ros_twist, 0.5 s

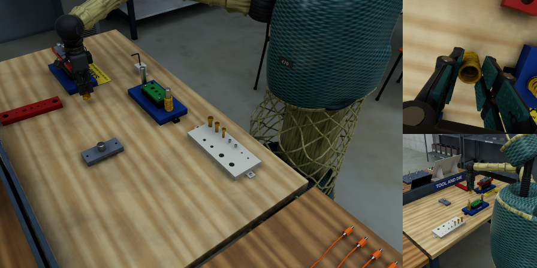R 773 -468 898, 0 -1 -100, -19 -98 1, 28. Base. Camera 1162 624 1632, -50 -56 -67, -75 66 1

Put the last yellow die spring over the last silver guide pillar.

twist: {linear: {x: -0.157, y: 0.066, z: 0.116}, angular: {x: 0.00, y: 0.00, z: 0.00}}
gripper: {position: 0.000}
cmd_vel: {linear: {x: 0.000, y: 0.000}, angular: {z: 0.000}}
